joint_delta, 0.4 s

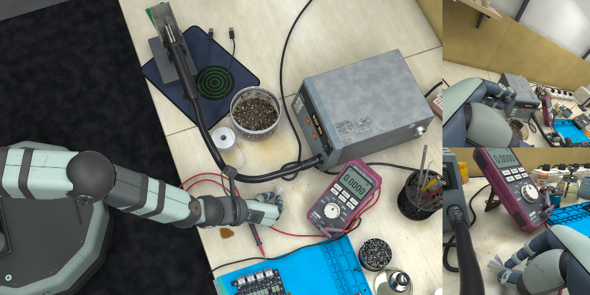R joints 96 22 -5 59 -15 18 47, 690 -374 18, 54 47 -70, 65 -76 0, 0, tips 13 30 104, 14 46 105, 6 36 59, -8 34 53. L joints 143 46 27 104 -18 -17 24, 543 105 381, -7 -97 -23, -99 4 14, 81, tips 13 10 103, 18 -89 104, 3 -89 105, -11 -90 102. Torso joints 678. Camera 461 -758 1355, 11 37 -92, 94 -33 -3

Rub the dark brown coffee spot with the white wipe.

R597545435643392548418501t500503500i501497500m500500501r500500501
